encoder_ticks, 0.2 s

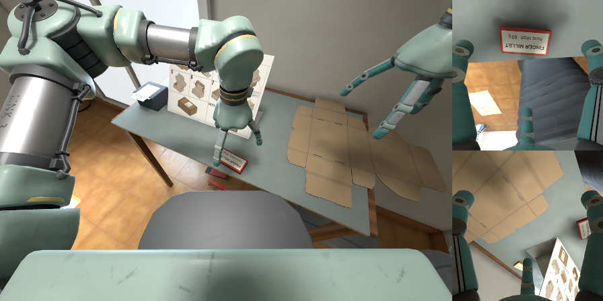R joints 136 63 -106 112 -112 134 90, 372 -347 274, 0 0 -100, -1 100 0, 142, tips 0 -82 147, 71 41 147, -71 41 147. L joints 107 12 -92 111 -106 103 -24, 383 -18 148, 0 0 -100, 0 -100 0, 142, tips 0 82 147, 71 -41 147, -71 -41 147. Torso joints 288. Base. Head 0 54. Camera 99 -2 494, 59 0 -81, 0 -100 0
3594,2768,844,3327,778,3575,3070,142,0,-82,147,71,41,147,-71,41,147,3267,2182,1001,3307,840,3224,1770,142,0,82,147,71,-41,147,-71,-41,147,288,0,0,2048,2046,2659

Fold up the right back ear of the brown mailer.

3593,2769,844,3327,778,3574,3070,142,0,-82,147,71,41,147,-71,41,147,3268,2181,1000,3305,840,3225,1770,142,0,82,147,71,-41,147,-71,-41,147,288,-38,-50,2079,2044,2658
